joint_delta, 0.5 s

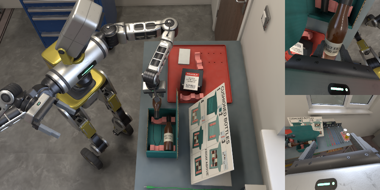R joints 28 100 36 128 -73 74 14, 334 -273 535, 88 26 -40, 40 -85 34, 110. L joints 92 48 -97 122 -95 94 21, 364 195 139, 1 17 -99, -80 -60 -11, 47. Torso joints 444. Base. Camera 883 -395 1438, -38 36 -85, 76 64 -7

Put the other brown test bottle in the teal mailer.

R501499500501500501500500 L468276517241512487467490 B500500500
